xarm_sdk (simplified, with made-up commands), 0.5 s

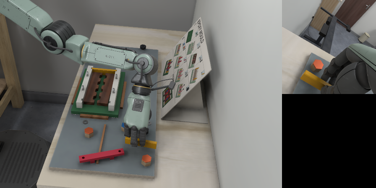R 729 -397 69, 1 -1 -100, -22 -97 1, 7, tips 19 42 149, 31 67 150, 8 69 150, -13 49 72. Base. Camera 681 -1146 892, 4 77 -64, 100 0 7
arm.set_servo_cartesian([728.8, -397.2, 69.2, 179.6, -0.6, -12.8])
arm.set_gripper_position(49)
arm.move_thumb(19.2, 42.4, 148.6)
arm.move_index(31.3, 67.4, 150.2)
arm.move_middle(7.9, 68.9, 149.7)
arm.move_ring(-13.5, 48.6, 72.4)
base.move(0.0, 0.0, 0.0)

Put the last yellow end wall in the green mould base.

arm.set_servo_cartesian([704.2, -367.5, 132.3, 179.6, -0.3, -11.0])
arm.set_gripper_position(0)
arm.move_thumb(20.4, 54.1, 144.9)
arm.move_index(30.1, 61.4, 148.1)
arm.move_middle(8.3, 64.6, 147.4)
arm.move_ring(-13.5, 50.3, 68.4)
base.move(0.1, 0.0, 0.0)
